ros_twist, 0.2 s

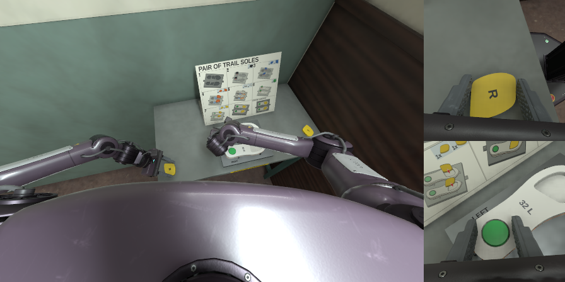R 488 -56 917, 70 -23 -67, -31 -95 0, 43. L 295 205 881, -2 -59 -81, -100 4 0, 55. Base. Camera 118 4 1532, 45 2 -89, 4 -100 0

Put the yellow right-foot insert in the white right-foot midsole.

right_twist: {linear: {x: 0.001, y: -0.014, z: 0.055}, angular: {x: 0.00, y: -0.04, z: 0.00}}
right_gripper: {position: 0.073}
left_twist: {linear: {x: -0.004, y: -0.001, z: 0.061}, angular: {x: -0.01, y: 0.01, z: 0.00}}
left_gripper: {position: 0.052}
cmd_vel: {linear: {x: 0.000, y: 0.000}, angular: {z: 0.00}}
